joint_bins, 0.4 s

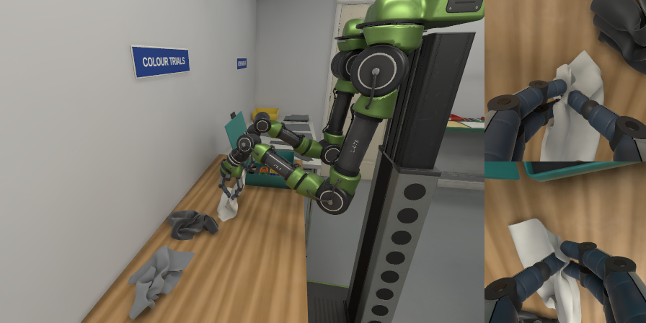R joints -15 0 121 -12 -82 -164, 493 -138 1006, 0 -1 -100, -100 7 0, 0, tips 0 -9 145, 12 4 147, -12 4 147. L joints -22 3 112 -14 -77 -160, 511 79 976, 0 0 -100, 100 0 0, 0, tips 0 11 145, 12 -7 146, -12 -6 147. Torso joints 719. Base. Camera 276 944 1494, 20 -90 -38, -98 -21 0

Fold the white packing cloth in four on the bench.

123 104 135 124 144 137 0 128 128 128 128 128 128 128 128 128 121 112 132 123 138 137 0 128 128 128 128 128 128 128 128 128 128 128 128 128
